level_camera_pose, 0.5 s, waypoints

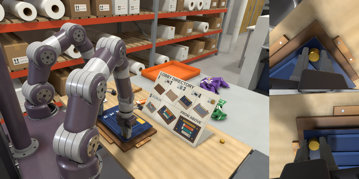R -29 644 720, 0 100 0, -76 1 65, 24. L -194 641 914, 1 100 1, 15 -1 99, 24. Base. Camera 714, 1 47 88, 100 -2 0
R493661430500600500424501565024 L451660478501600501515499599024 B500500500

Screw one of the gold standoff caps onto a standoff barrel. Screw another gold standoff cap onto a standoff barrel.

R493662430500600499424501565000 L451660479500600500514499599000
